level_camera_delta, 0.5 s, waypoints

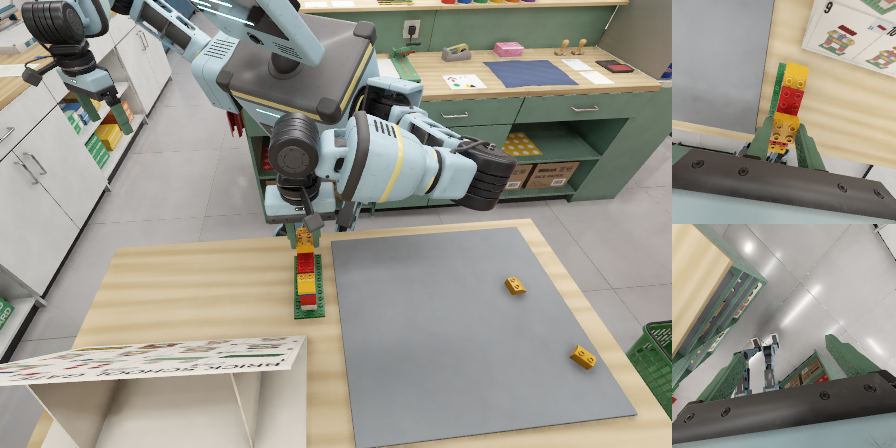R -535 405 702, 0 100 0, -87 0 49, 110. L -57 471 394, 0 100 -1, -100 0 -9, 31. Base. Camera 625, 0 73 68, 100 0 0

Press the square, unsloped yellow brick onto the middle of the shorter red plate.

R500500500500500500500 L499505500500501500470 B500500500
